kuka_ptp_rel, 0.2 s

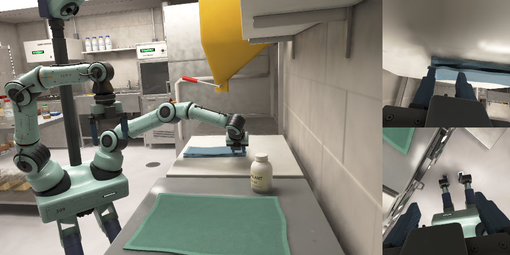R joints -47 22 1 75 -21 91 48, 293 49 1065, 0 0 -100, 0 -100 0, 94. L joints 31 41 6 45 -62 92 -69, 309 623 897, -50 52 -69, -73 -69 1, 36. Torso joints 247. Camera 1209 -227 1294, -81 54 -22, 56 82 -7

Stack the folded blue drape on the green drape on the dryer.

R: PTP_REL {A1 -0.01, A2 -0.08, A3 0.00, A4 0.10, A5 0.00, A6 -0.04, A7 0.02}
L: PTP_REL {A1 -0.91, A2 -3.62, A3 0.39, A4 1.14, A5 1.68, A6 1.86, A7 1.51}
L: GRIP(38.9)
